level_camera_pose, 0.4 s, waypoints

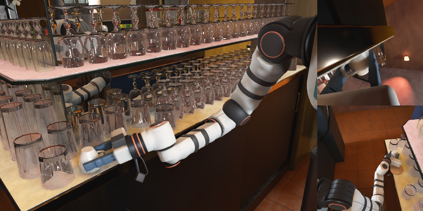R -201 368 563, -93 28 -22, 23 0 -97, 54. Camera 392, -1 35 94, 100 4 0
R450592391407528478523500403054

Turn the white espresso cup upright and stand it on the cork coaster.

R450589391407528477524500403045
